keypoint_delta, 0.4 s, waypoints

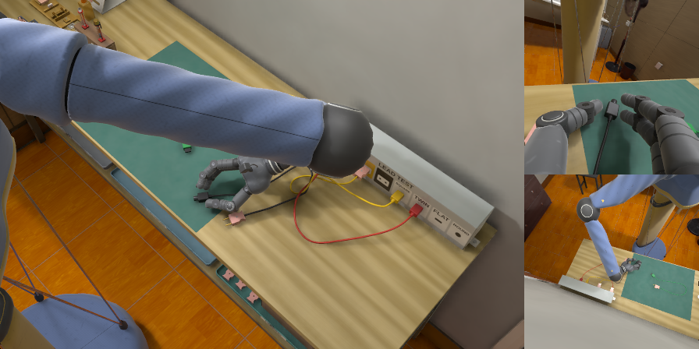R -137 1226 778, -86 48 -16, -32 -27 91, 29, tips 0 -27 177, 15 24 178, -15 26 178. Base. Camera 1261, 0 83 56, 100 0 0

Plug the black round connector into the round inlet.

R492511500501501498499498506t500499500i500500500m500500500 B500500500
